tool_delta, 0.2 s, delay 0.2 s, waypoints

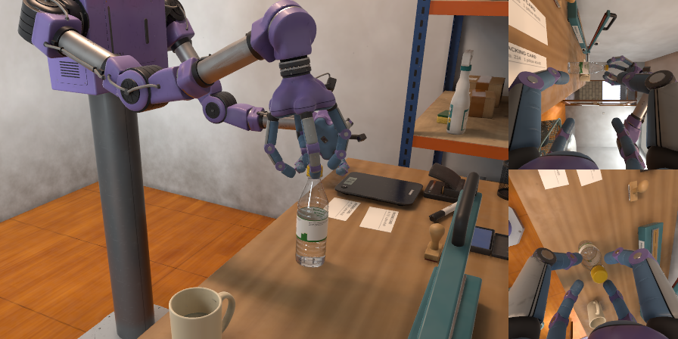R 115 316 881, 19 98 -11, 3 -12 -99, 64, tips 0 -41 179, 42 0 179, 0 42 178, -42 0 179. L 183 390 1195, -19 2 -98, 69 -71 -14, 123, tips 0 71 179, 71 0 179, 0 -71 179, -71 0 179. Camera 530, 0 35 94, 100 0 0

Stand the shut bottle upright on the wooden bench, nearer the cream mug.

R502501489500500499501t500499500i500500500m500500500r499500500 L500500500499501500501t500500500i500500500m500500500r500500500
